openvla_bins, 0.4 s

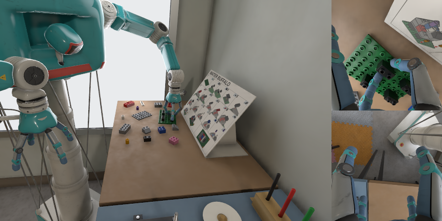R -326 109 505, -6 90 43, 48 -35 80, 126, tips 0 -73 123, 72 0 123, 0 72 123, -72 0 123. L 37 15 1054, -7 90 43, 100 8 1, 23, tips 0 18 122, 97 0 107, 0 -18 122, -94 0 111. Base. Camera 478, 6 -90 -42

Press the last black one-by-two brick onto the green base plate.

128 128 128 128 128 128 255 128 128 128 128 128 128 128 128 128 128 128 128 128 124 126 128 128 128 96 128 127 128 128 128 128 128 123 128 128 128 128 128 128 128
